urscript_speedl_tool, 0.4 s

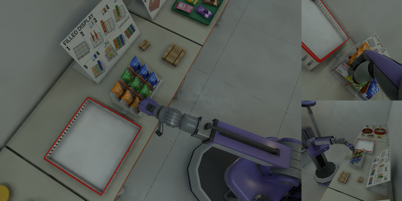R -26 1023 329, -12 95 30, -88 -24 41, 0, tips 17 49 118, 22 62 122, 4 61 124, -9 31 78, -18 32 70. Base. Camera 1097, 1 94 34, 100 -1 0

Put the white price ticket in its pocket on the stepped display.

speedl(in_tool([-0.006, -0.005, 0.022, -0.01, 0.18, 0.05]), a=5)
rq_move(255)
set_thumb([0.000, 0.000, 0.000])
set_index([0.000, 0.000, 0.000])
set_middle([0.000, 0.000, 0.000])
set_ring([0.000, 0.000, 0.000])
set_little([0.000, 0.000, 0.000])
set_base([0.000, 0.000, 0.000])
